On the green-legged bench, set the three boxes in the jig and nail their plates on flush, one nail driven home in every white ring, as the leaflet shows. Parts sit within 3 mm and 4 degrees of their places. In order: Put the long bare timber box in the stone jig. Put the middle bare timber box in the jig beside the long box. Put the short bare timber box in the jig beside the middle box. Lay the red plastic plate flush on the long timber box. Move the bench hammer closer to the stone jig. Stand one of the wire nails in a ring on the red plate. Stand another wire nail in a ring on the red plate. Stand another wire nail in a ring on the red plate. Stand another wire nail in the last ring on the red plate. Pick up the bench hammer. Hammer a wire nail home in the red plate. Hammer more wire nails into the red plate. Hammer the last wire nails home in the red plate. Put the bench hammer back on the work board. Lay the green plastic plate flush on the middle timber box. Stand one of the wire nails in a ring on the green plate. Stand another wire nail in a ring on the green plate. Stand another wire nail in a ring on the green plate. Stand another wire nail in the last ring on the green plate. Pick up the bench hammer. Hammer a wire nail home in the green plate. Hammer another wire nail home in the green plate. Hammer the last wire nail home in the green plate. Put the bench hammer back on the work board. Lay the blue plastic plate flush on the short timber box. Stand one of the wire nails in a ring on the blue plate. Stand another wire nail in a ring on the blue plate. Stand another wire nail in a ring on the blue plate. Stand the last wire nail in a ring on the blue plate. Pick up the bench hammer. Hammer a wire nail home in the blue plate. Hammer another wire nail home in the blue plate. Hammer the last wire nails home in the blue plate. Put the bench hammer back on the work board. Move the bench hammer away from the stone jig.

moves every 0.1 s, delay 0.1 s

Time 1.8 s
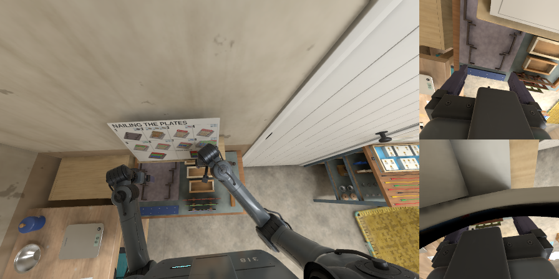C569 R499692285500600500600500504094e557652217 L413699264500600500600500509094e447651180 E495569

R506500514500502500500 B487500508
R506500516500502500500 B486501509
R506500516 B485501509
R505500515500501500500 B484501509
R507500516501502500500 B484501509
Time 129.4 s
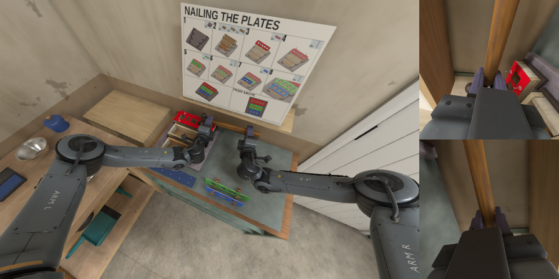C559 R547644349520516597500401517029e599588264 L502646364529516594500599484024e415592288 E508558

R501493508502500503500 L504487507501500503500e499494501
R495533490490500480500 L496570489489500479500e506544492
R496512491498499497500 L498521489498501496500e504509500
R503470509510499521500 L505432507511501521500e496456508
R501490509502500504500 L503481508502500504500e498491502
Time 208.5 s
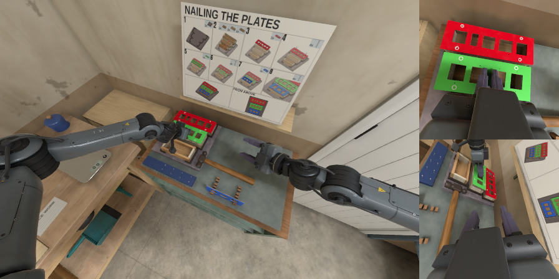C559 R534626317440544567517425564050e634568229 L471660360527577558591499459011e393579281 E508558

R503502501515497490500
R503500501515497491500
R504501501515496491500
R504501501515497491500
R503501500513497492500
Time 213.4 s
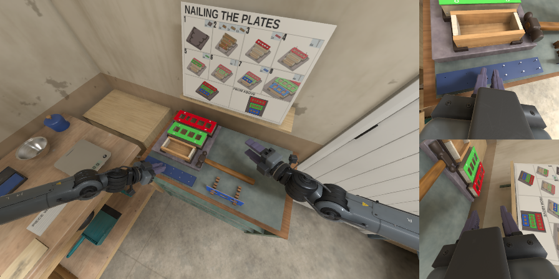C559 R538627317443526578485404522050e635574227 L443670312549571551572501430014e357580239 E508558

L500509500
L500506500
hold
hold
L500500500500500500486
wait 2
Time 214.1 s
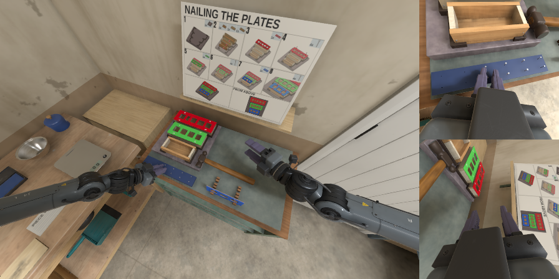C559 R538627317443526578485404522050e635574227 L443673312549571551572500430014e358581240 E508558

hold
hold
hold
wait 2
L500495500
L500488500
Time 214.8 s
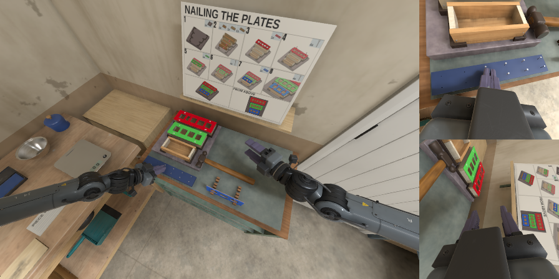C559 R538627317443526578485404522050e635574227 L443673312549571551572500430002e358581240 E508558

L500481501
L502475503
L504466507
R500500500 L509460511
L518470520500499500500e507491520
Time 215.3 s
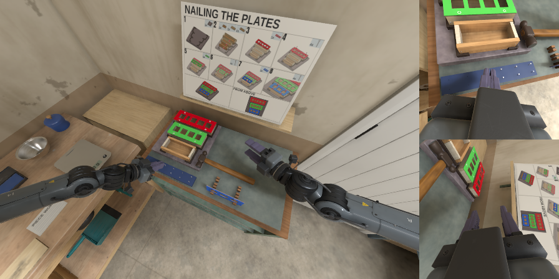C559 R538627317443526578485404522050e635574227 L444661313549570551572500430002e356577237 E508558

L529484529501497500500e517497538
L535492535501496500500e522501545
L536499534500497499500e528501546
L536500534501497499500e529501543
L535500534501496500500
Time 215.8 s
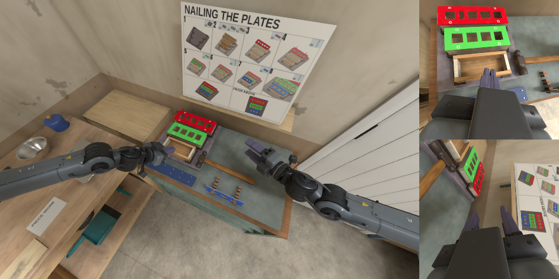C559 R538627317443526578485404522050e635574227 L461652331547570554575500434002e369576260 E508558

L536500534501496500500
L536500534501497499500
L535500533501497499500
L533500532501497500500e538501528
L527504529501497500500
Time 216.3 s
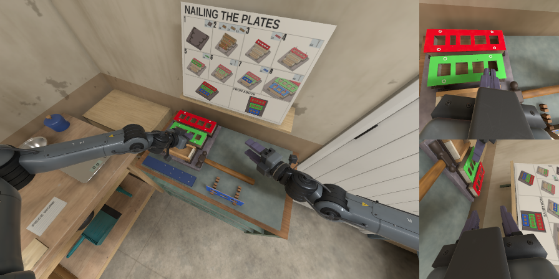C559 R538627317443526578485404522050e635574227 L479652348545568557579500439002e384579275 E508558

L520507525
L511509517
L505506510
L502503504
hold
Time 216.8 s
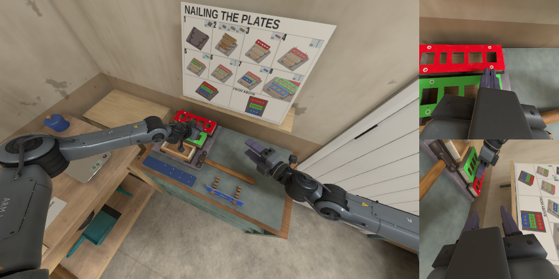C559 R538627317443526578485404522050e635574227 L489655360543568559581500441002e398581283 E508558

hold
hold
hold
L499503501499499500500
L498506501
L499505500
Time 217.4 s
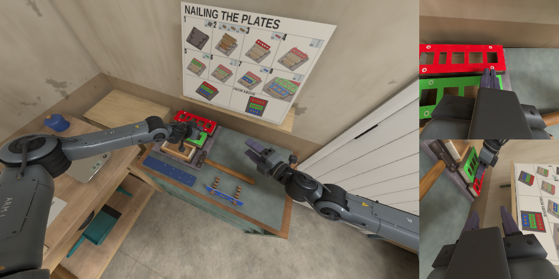C559 R538627317443526578485404522050e635574227 L489656360543568559581500441002e398581283 E508558

L499504500
L499503500500500501500
L499504499499500501500
L499505498
L499507497499500501500
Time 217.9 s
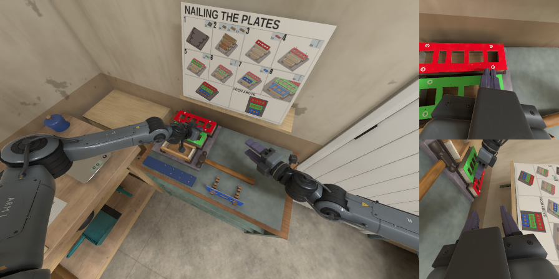C559 R538627317443526578485404522050e635574227 L489658360543569559581500441002e398582283 E508558

L499508497
L499509497
L498509496
L498510496
L499510496498501502500
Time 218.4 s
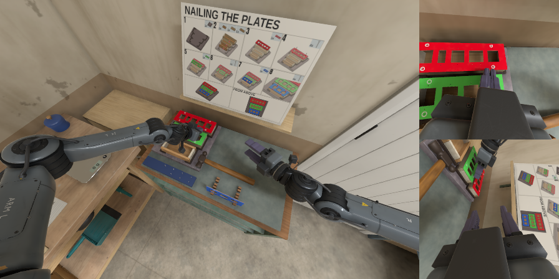C559 R538627318443526578485404521050e635574227 L489658360543568559581500442002e398583283 E508558

hold
hold
hold
L498509496
hold
hold
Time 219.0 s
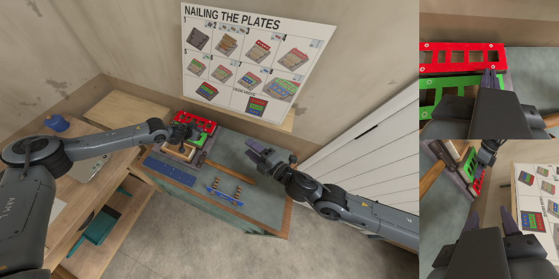C559 R538627318443526578485404521050e635574227 L489658360543569559581500441002e398582283 E508558

L499507497
L499505498499500501500
L499504499
L499503499499500500512
hold
hold
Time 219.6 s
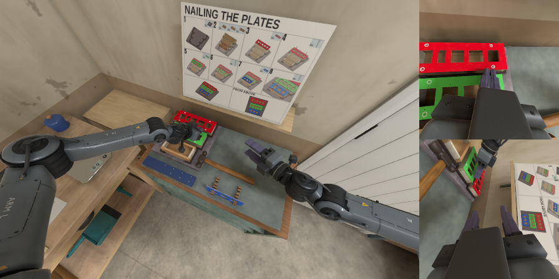C559 R538627317443526578485404522050e635574227 L489658360543569558581500441002e398582283 E508558

hold
hold
hold
hold
hold
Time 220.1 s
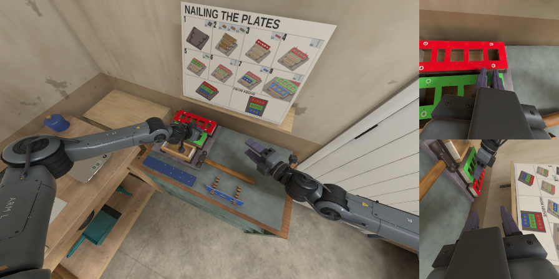C559 R538627317443526578485404522050e635574227 L489659360543569558581500441014e398583283 E508558

L500493500e500493501
L499486499
L491483493
L481486484500502500500
L471490476500503501500
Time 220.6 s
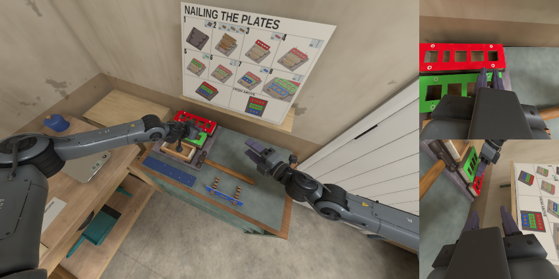C559 R538627317443526578485404522050e635574227 L486653358543569558581500441014e395579282 E508558

L465496470499504501500
L463497468499504500500e460493470
L463497467499504500500e461492467
L463497467499504500500e465496464
L463498468499504500500e466497461
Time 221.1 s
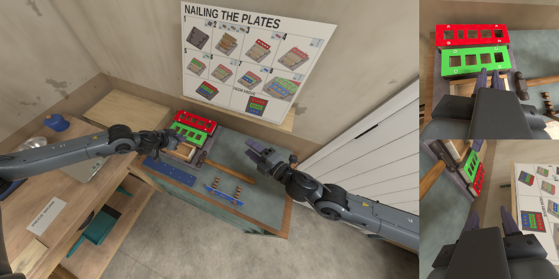C559 R538627317443526578485404522050e635574227 L464650339546570554576500435014e371575264 E508558

L464501467499504500500e469498459
L466505468500503501500e474500460
L472519471500502501500e482504468
L481531475499502500500e489506479
L488534480
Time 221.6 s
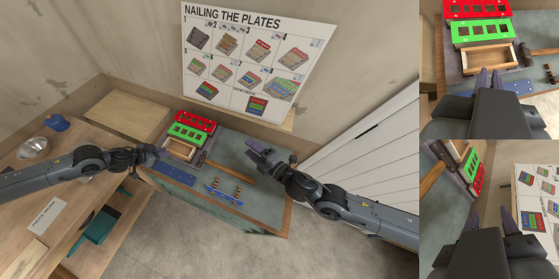C559 R538627317443526578485404522050e635574227 L448657322549571551572500431014e359576245 E508558

L493530486
L496521491
L497513495
L498506498
hold
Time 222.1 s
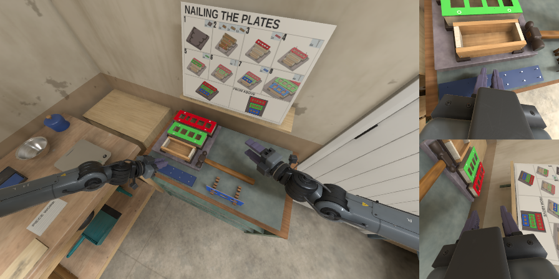C559 R538627317443526578485404522050e635574227 L445668317549571550572500431014e359579243 E508558

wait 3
L501503501
L501508501501500500500
L501510500
L500511500
L500509500
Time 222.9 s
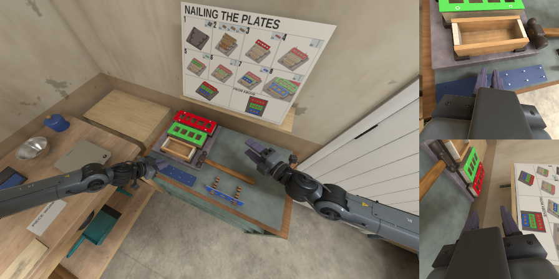C559 R538627317443526578485404522050e635574227 L446670318549571551572500431014e360580245 E508558

L500506500
L500503500
hold
hold
L500500500500500500486
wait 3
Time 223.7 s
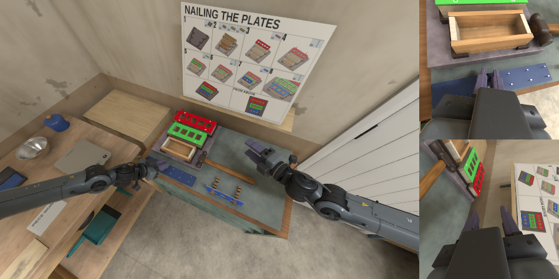C559 R538627317443526578485404522050e635574227 L446673318549571551572500431014e360581246 E508558

hold
hold
hold
hold
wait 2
L500495500
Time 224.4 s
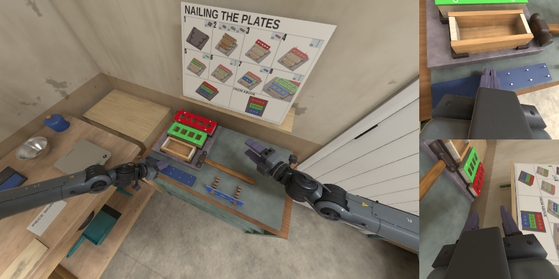C559 R538627317443526578485404522050e635574227 L446673318549571551572500431002e360581246 E508558

L500488500
L500481501
L501474503
L503464508
L505460515500499500500
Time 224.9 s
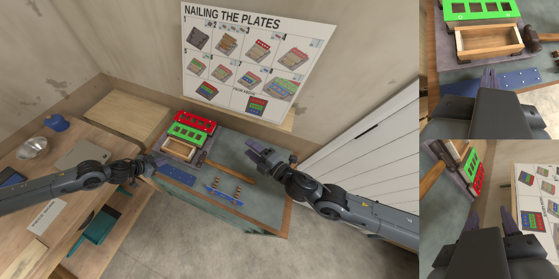C559 R538627317443526578485404522050e635574227 L446661319549571551572500431002e358578242 E508558

L507471529500498499500e506491515
L510485542500497499500e514495529
L512494549501496500500e520498536
L512499549501496500500
L511500549501496500500
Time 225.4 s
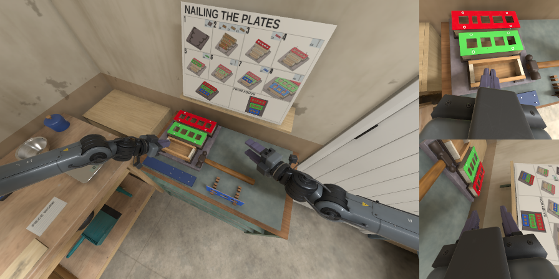C559 R538627317443526578485404522050e635574227 L452652341547570554576500435002e366575257 E508558

L510500549501496500500
L511500549501496500500
L511501547500495499500e529500529
L510504540
L508506532501498500500
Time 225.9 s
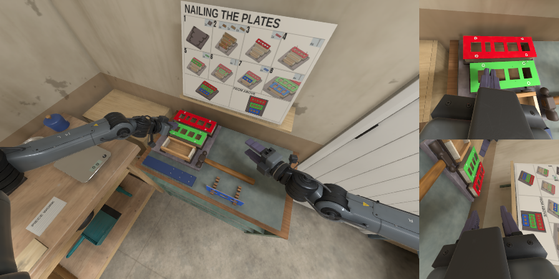C559 R538626317443526578485404522050e635574227 L458652367544569558580499440002e382576274 E508558

L506508521
L504507511
L502504504
hold
hold
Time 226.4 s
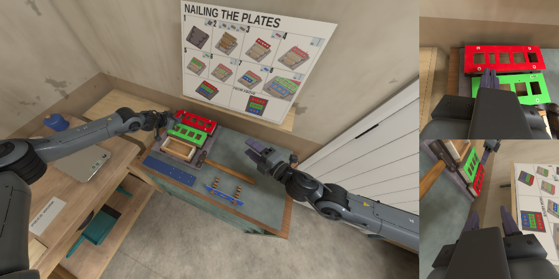C559 R538626317443526578485404522050e635574227 L460655374543569559581500441002e387578277 E508558

L500500500
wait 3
L499502500
L499505500
L500505499499500501500
L500504499
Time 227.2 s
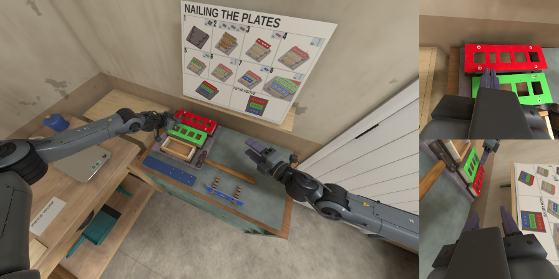C559 R538626317443526578485404522050e635574227 L459656373542569558581500441002e387579278 E508558

L500503500
L499504499
L499505498
L499507497499500501500
L499508497
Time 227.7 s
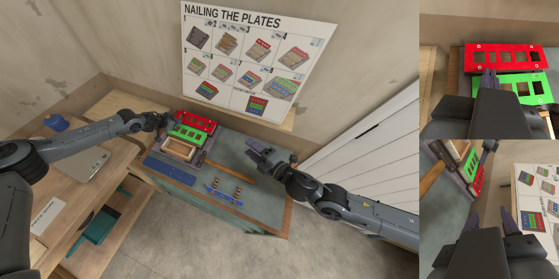C559 R538626317443526578485404522050e635574227 L459657373542569559581500441002e387579277 E508558

L499509496498500501500
L499509496
L499510496
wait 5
L499508497
L499506498499500501500
L499504498
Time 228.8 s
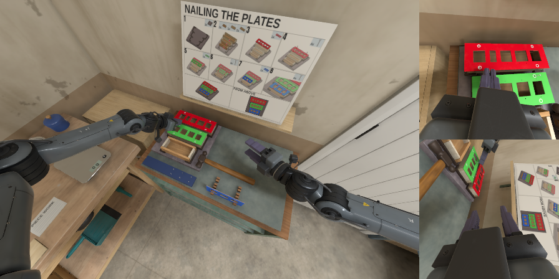C559 R538626318443526578485404521050e635574226 L459657373542569558581500441002e387580277 E508558

L499503499500500500512
hold
hold
L500502500499500501500
hold
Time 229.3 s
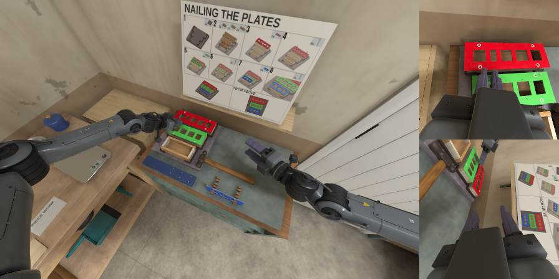C559 R538626317443526578485404522050e635574227 L459658373542569558581500441014e388580278 E508558

hold
hold
hold
L500492500
L500485497
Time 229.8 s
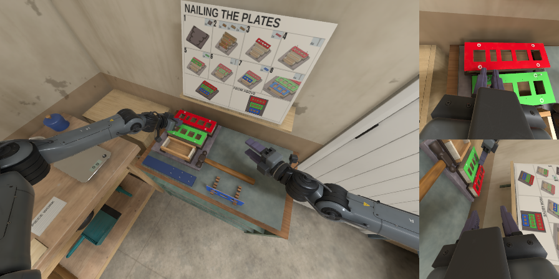C559 R538626317443526578485404522050e635574227 L459657373542570558581500441014e388580278 E508558

L499484485500501500500e487489491
L498488471500502500500e480488486
L499492458500503500500
L499496449499503500500
L499496448499504500500
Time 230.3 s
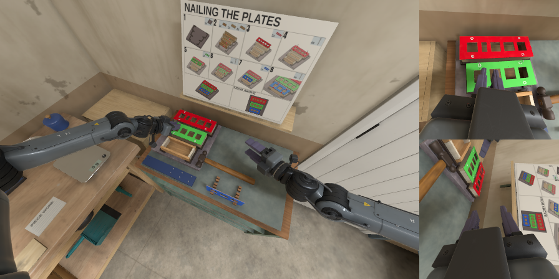C559 R538625317443526578485404522050e635574226 L459649356544570556579500438014e376574269 E508558

L499498448499504501500
L499498447499504500500e478498473
L499498447500504500500e478496472
L499500448500504500500
L498503449499504500500
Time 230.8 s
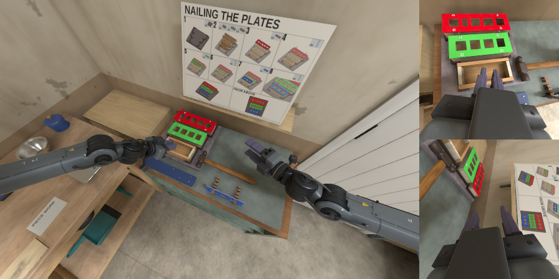C559 R538627317443526578485404522050e635574227 L458650329547570553574501433014e366575256 E508558

L496516455
L494529463500502500500
L493534474
L494532483
L495524490
